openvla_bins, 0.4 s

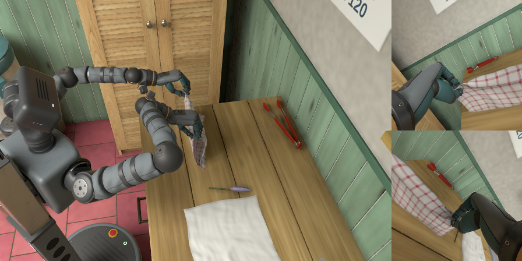R -2 11 1177, 36 71 60, 91 -40 -8, 0, tips 14 32 125, 18 48 125, 5 47 126, -12 47 122, -28 49 110. L -36 -153 1320, 61 56 56, -77 59 25, 0, tips 16 -34 124, 18 -48 125, 5 -48 124, -13 -47 122, -28 -49 109. Camera 1879, 0 -66 -75

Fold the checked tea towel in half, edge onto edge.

95 147 142 125 125 151 0 128 128 128 128 128 128 128 128 128 128 128 128 128 128 128 95 146 141 127 127 140 0 128 128 128 128 128 128 128 128 128 128 128 128 128 128 128
